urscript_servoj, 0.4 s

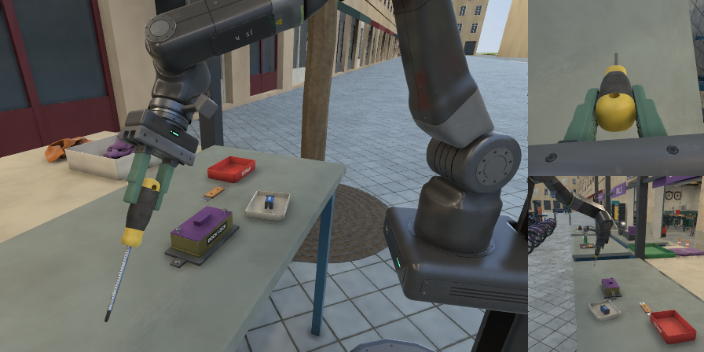R joints -19 39 70 41 58 26, 613 265 196, 10 62 -78, 40 69 60, 31. Torso joints 478. Base. Camera 364 643 404, 16 -91 -38, -99 -17 0
servoj([-0.3236, 0.6789, 1.2191, 0.7126, 1.0172, 0.4592])
rq_move(183)
set_torso([0.478])
set_base([0.000, 0.000, 0.0000])

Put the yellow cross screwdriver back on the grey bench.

servoj([-0.3548, 0.7933, 1.1961, 0.9617, 0.9217, 1.0509])
rq_move(255)
set_base([0.000, 0.000, 0.0001])
